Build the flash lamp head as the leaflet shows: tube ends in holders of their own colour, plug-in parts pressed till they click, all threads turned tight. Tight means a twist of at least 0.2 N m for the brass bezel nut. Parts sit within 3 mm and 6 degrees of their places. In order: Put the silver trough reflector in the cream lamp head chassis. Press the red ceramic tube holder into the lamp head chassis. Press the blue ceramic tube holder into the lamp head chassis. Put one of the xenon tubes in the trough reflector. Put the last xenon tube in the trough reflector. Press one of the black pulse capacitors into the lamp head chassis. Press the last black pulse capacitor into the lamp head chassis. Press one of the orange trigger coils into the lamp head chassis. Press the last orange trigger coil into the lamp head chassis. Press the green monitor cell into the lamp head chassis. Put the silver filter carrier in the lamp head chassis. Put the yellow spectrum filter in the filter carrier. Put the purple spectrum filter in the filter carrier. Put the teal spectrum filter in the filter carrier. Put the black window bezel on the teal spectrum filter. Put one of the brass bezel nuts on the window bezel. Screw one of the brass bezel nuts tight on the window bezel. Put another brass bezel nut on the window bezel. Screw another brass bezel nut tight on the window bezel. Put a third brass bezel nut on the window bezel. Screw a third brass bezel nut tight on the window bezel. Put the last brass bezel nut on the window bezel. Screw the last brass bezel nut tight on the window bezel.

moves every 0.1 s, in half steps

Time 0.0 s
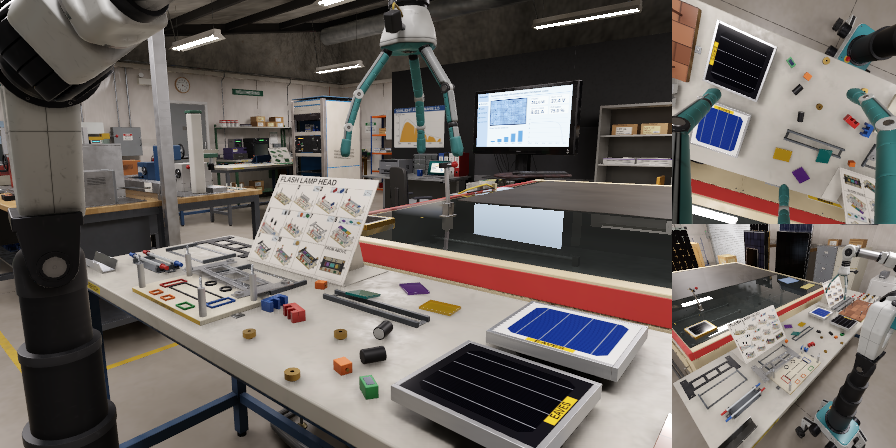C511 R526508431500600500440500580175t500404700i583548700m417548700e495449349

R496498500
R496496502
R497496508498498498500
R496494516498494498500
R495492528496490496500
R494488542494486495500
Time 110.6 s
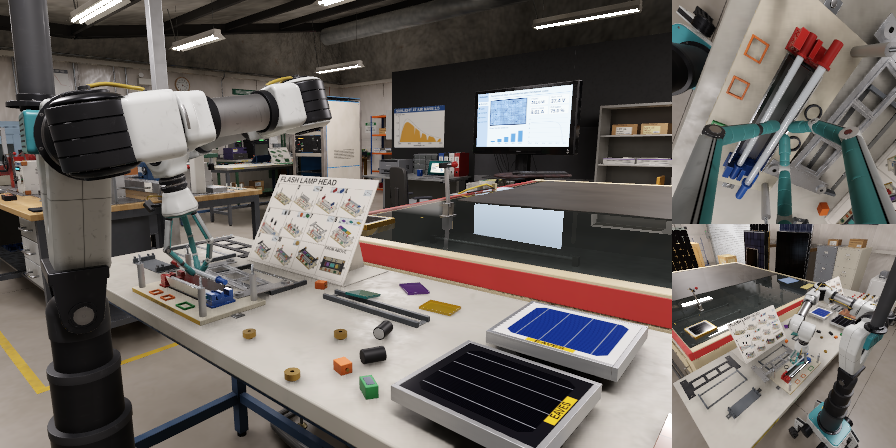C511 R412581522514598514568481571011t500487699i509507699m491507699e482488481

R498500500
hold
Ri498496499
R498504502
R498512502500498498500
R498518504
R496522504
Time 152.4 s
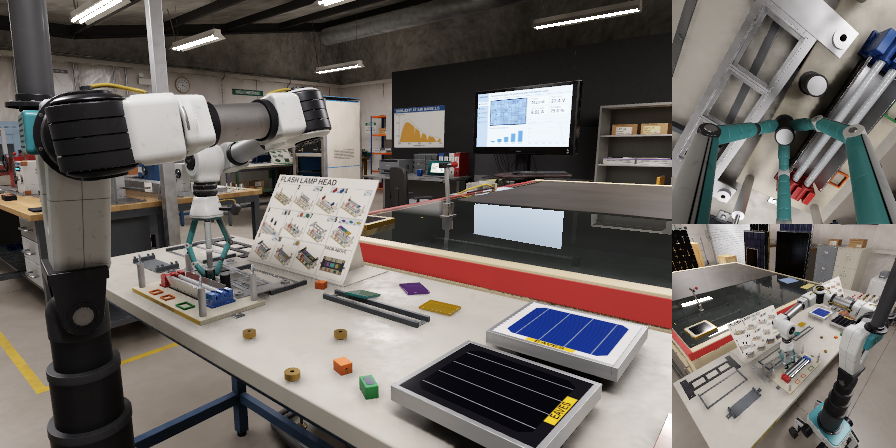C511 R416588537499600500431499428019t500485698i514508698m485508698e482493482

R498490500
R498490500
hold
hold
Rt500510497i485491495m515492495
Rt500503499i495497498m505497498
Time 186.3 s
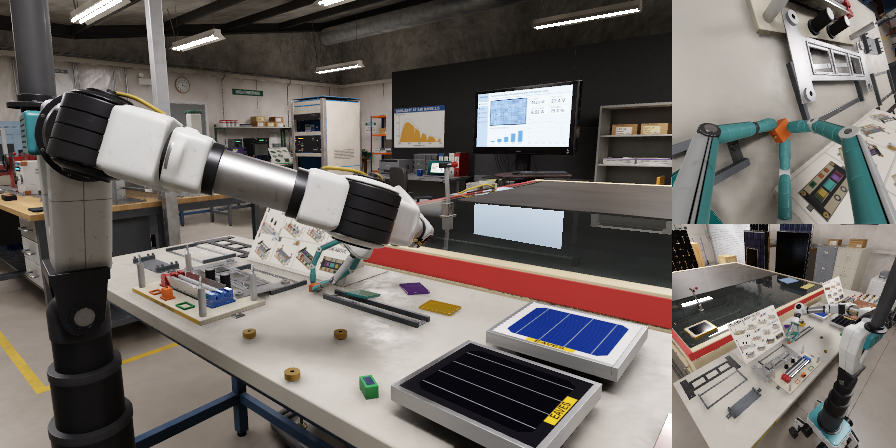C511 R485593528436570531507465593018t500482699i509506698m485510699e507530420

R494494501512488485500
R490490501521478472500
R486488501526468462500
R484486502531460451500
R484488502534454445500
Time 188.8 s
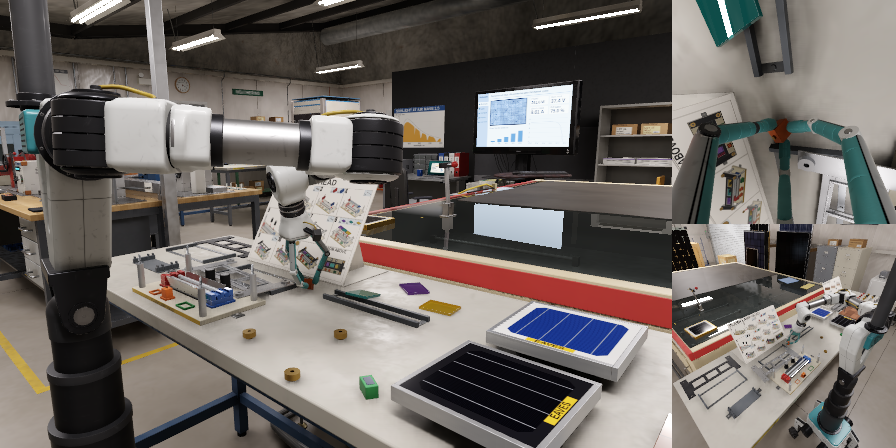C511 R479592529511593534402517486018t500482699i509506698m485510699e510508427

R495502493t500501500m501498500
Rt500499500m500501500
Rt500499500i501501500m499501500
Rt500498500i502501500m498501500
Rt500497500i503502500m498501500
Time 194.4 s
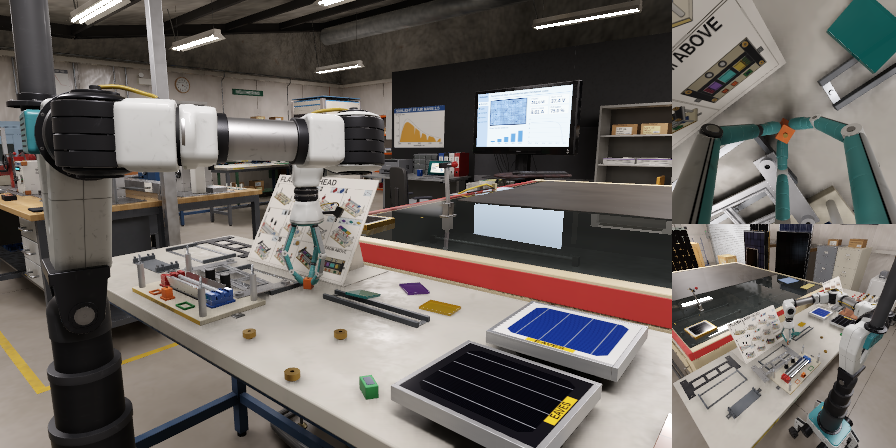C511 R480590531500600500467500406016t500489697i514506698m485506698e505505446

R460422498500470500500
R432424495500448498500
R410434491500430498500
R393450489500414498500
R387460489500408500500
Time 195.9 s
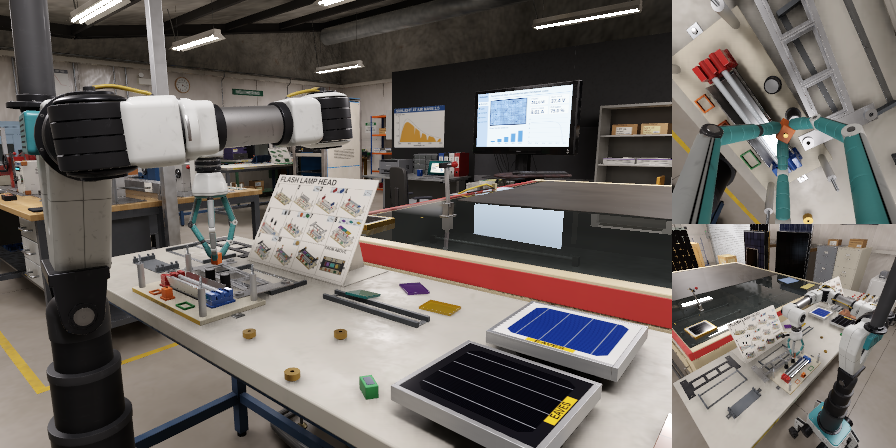C511 R421572524501600502598499478015t500490697i514506699m485507699e491495471

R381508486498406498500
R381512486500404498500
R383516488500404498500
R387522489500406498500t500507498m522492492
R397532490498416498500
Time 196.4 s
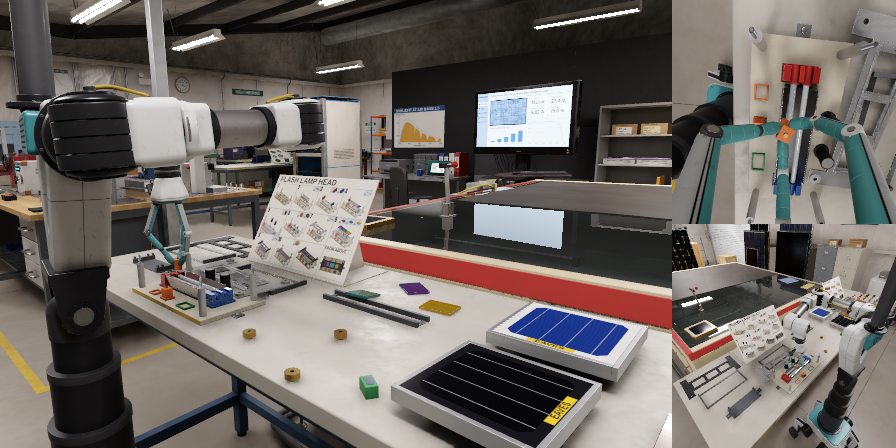C511 R398575522502600502590498543015t500490697i514506699m485507699e478497486

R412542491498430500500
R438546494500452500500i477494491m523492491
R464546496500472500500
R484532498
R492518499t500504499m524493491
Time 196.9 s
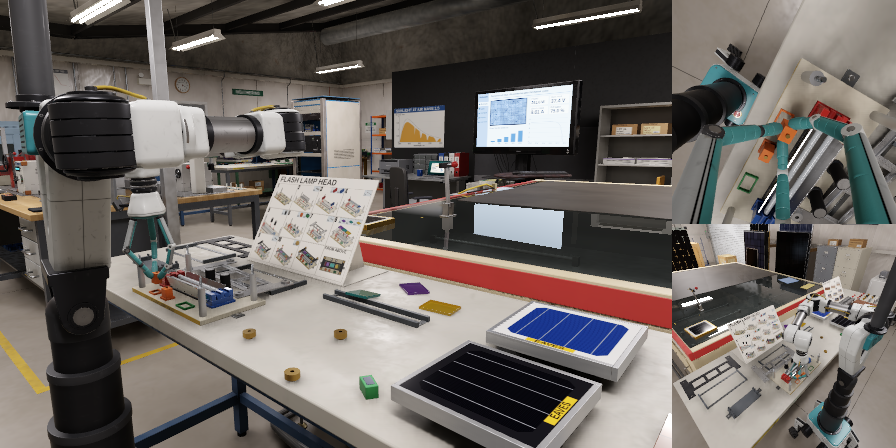C511 R386584520502600502571497570014t500492696i514505698m485506699e469501492

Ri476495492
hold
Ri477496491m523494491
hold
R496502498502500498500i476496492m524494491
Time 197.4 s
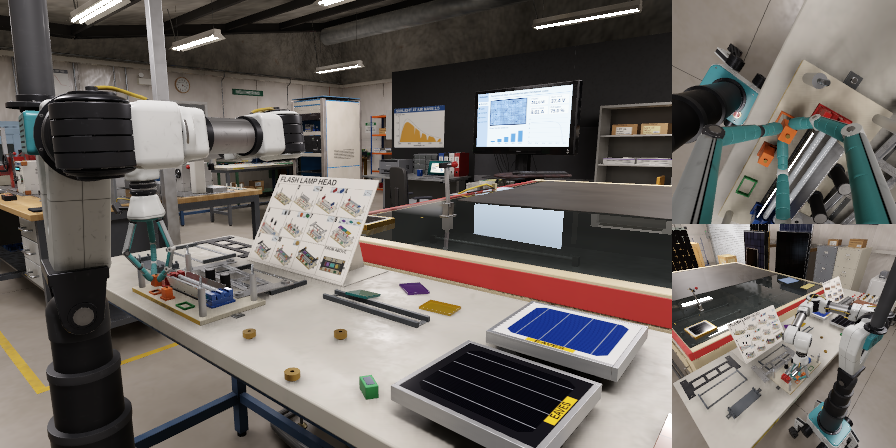C511 R386585520502600502571498570014t500492697i514505698m485507699e469502493

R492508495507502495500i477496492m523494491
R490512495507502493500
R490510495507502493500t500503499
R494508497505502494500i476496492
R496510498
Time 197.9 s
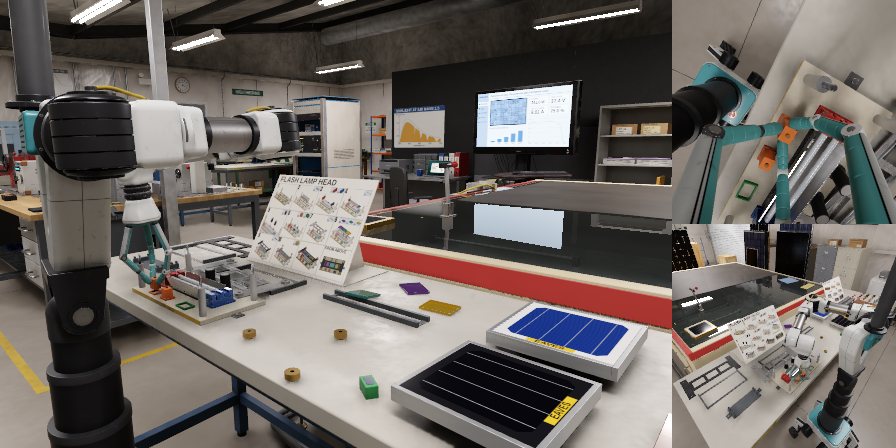C511 R385587520505600506571492570014t500492697i514505698m485506698e466501494

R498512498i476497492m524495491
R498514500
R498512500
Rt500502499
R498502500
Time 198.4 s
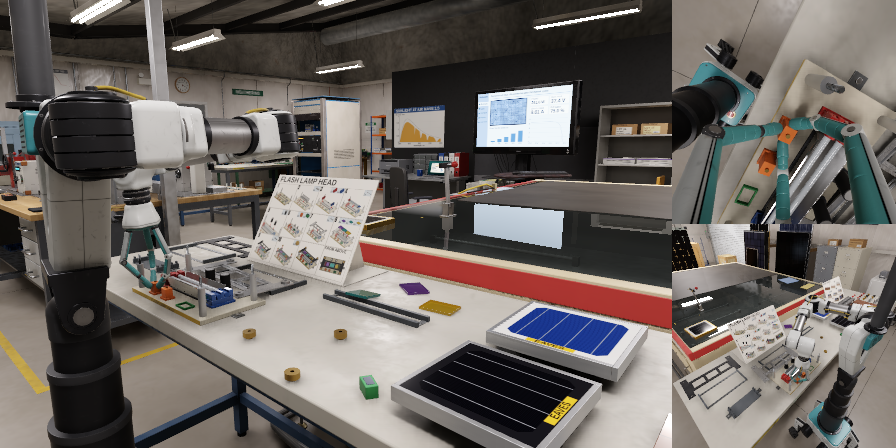C511 R385589520506600506572492569014t500492696i514506699m485507698e466502495

hold
Rt500502500
hold
R498500500
R498504500
R498510500
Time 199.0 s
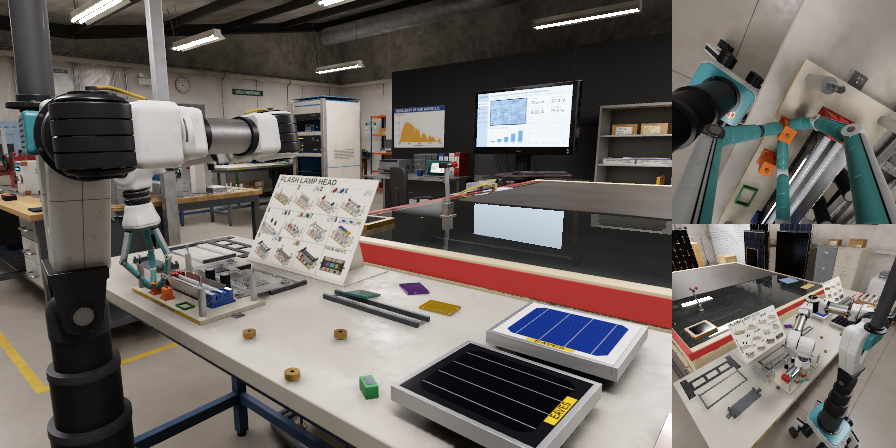C511 R385589520506600506572492569014t500491697i514506698m485507698e466502495

R498514500
R498520500t500501499m525496491
Rt500501500i476498492
hold
R498506500m525496492
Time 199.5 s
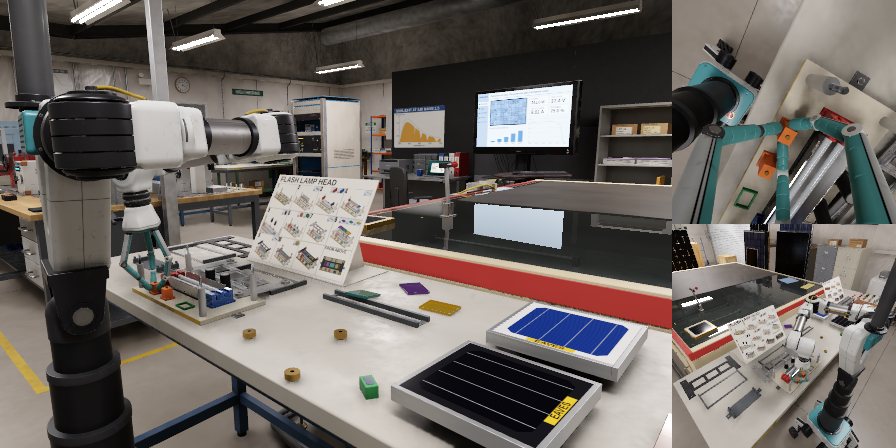C511 R385590520506600506572491569014t500491697i513506697m485507697e466503495

R498498500
R498492500
R498488500
hold
hold
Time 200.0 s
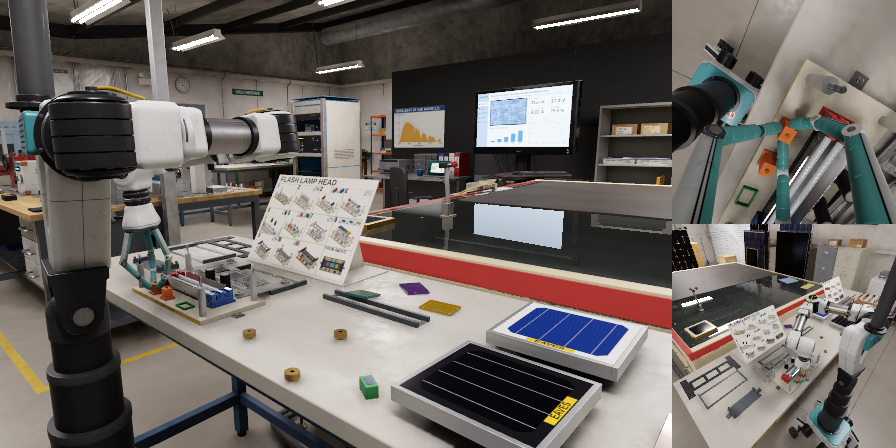C511 R385589520506600506572492569015t500491697i514506698m485507698e466502495

Ri475497491m526496491
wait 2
Rt500501500i487498496m513498496
Rt500501500i500500501m501500500
Rt500499500i501501500m499501500
Rt500498500i501501500m499501500
Rt500497500i501501499m499501499
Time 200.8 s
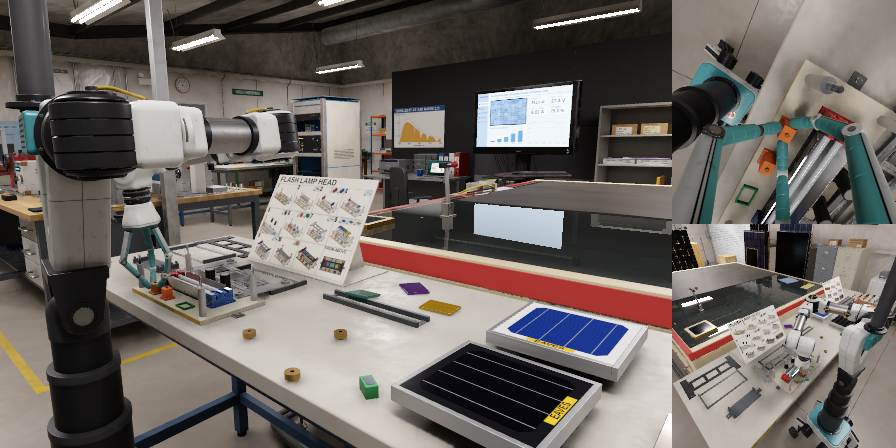C511 R385589520506600506572492569018t500490698i516506699m482508699e466502495

Rt500497500i502502500m499501500
Rt500490501i505504500m494505500
Rt500490501i505504500
Rt500491501i503504500m497504500
Rt500496501i501502501m501501501
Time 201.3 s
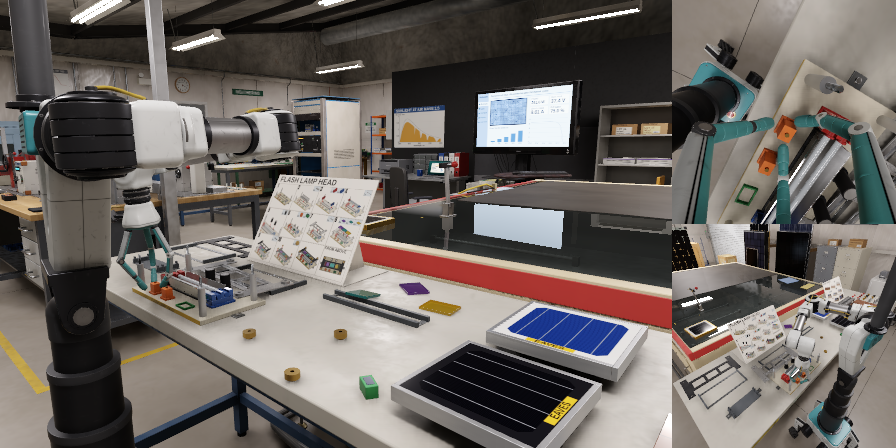C511 R385589520506600506572492569035t500478699i521511699m477513699e466502495

Rt500498501
hold
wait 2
R502482496500502500500
R511466493500506500500t500497500i502501500m498501500
R538454482500520502500t500492500i507504500m494504500
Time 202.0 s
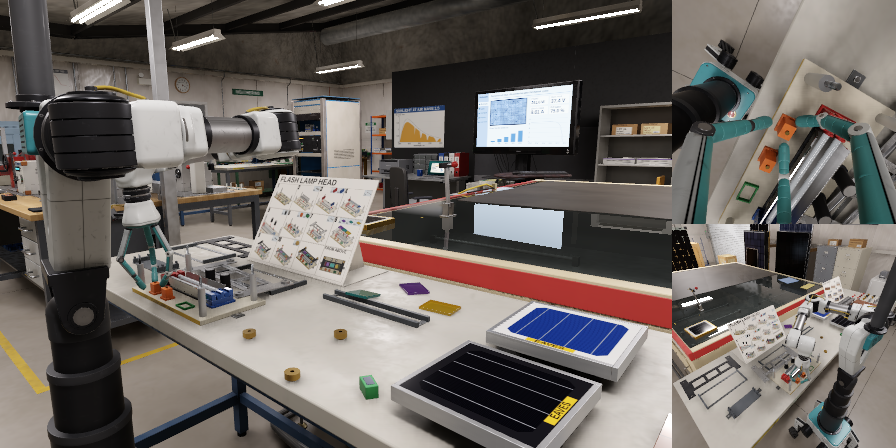C511 R385588520506600506572492569036t500476700i521512700m478513700e466501494

R565452468500532502500t500491500i508505500m492504500
R597456451502548504500
R619460439502558504500
R630468428502564504500t500499500
R632472425502566504500
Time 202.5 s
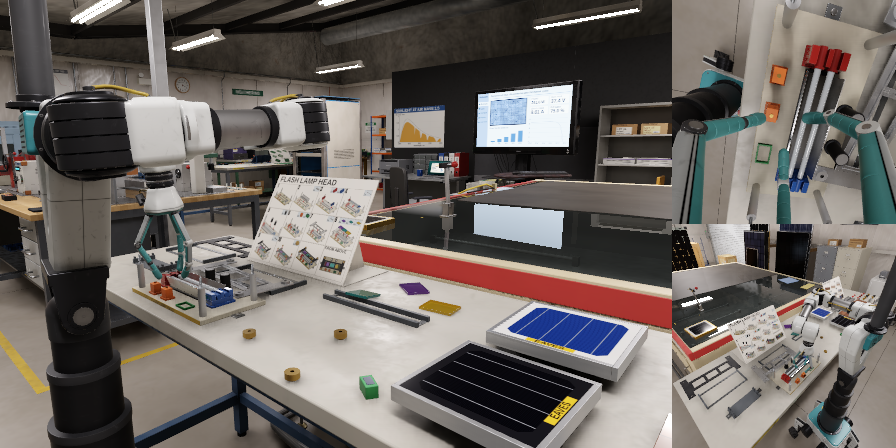C511 R404578511505600505590494543055t500466700i529517700m470517700e485496479

R632478421502568504500
R631480416500570504500
R629482414500570504500
R625484410500570502500
R624486408500570502500e561494307
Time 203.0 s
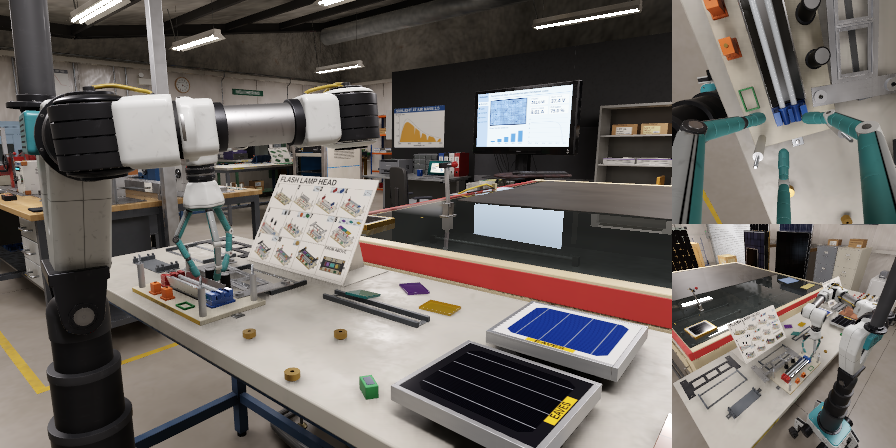C511 R431575495503600505600497496055t500466700i529517700m470517700e505495447

R620488405500570502500e544494301
R618488403500572504500e527496290
R615490399500572504500
R613490395500572504500
R609492392498570502500
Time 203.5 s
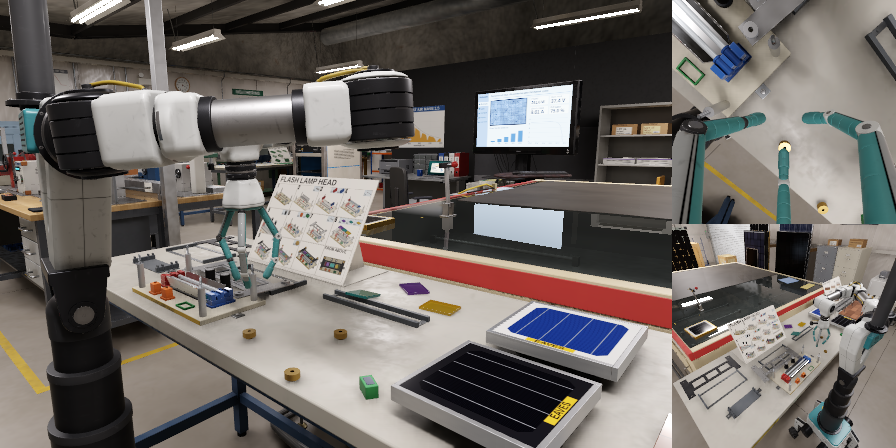C511 R456573475502600504586500449055t500466700i529517700m470517700e511495405

R607492390498570502500
R604492388498570502500
R600494383498572502500
R598496379498572502500
R595498377498570502500
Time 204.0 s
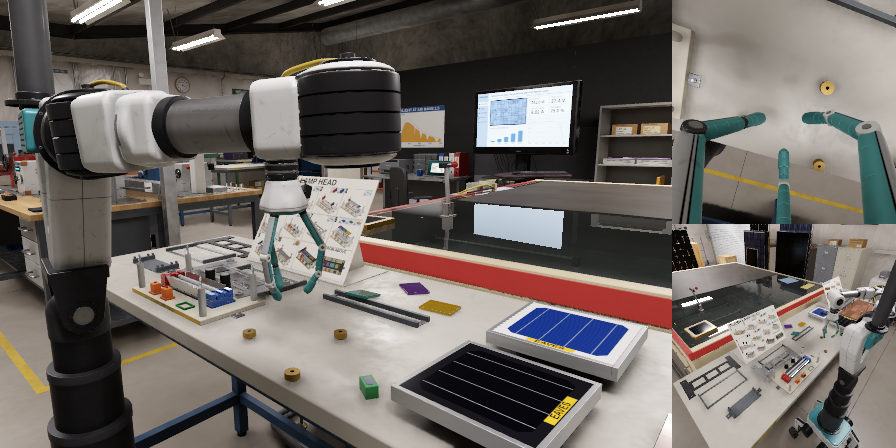C511 R477572452501600502552501415055t500466700i529517700m470517700e499498366

R593500377498570502500
R589500374498570502500
R585504372498570500500
R581508369498568500500e387514398
R577514369498566500500e394516415
